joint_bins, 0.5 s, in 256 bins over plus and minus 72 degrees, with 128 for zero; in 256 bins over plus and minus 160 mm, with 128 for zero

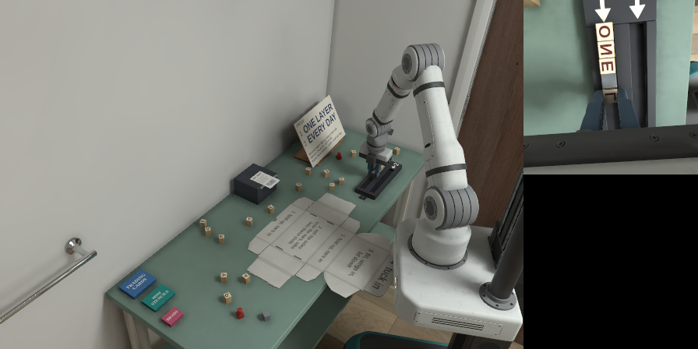R joints 67 39 115 -18 22 65, 232 -468 35, -7 -13 -99, -91 43 1, 17. Torso joints 516. Base. Camera 365 1089 1123, 15 -79 -59, -98 -19 1

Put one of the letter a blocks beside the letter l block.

128 125 129 129 130 127 71 128 128 128 128
